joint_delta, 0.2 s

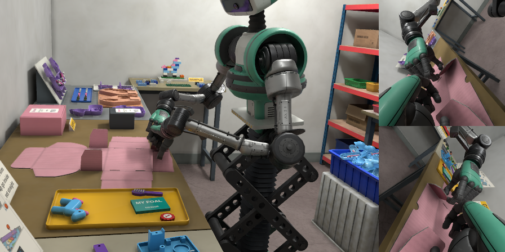R joints 16 38 -40 122 54 -50 -46, 389 -6 40, 35 20 -91, 6 97 23, 22, tips 22 18 108, 17 67 107, 6 44 75, -10 40 66, -21 39 59. L joints 1 32 -9 119 74 -70 -77, 394 108 45, 32 -26 -91, 6 97 -25, 14, tips 18 -26 107, 17 -68 108, 6 -43 74, -10 -40 66, -21 -39 59. Torso joints 256. Base. Camera 545 1435 495, -18 -95 -25, -98 17 6

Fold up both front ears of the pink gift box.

R522534533558525449540496t497506499i500500500m500501500r500500500l500500500 L523535534544525456557501t500501500i499500501m500500500r500500500 B500500500
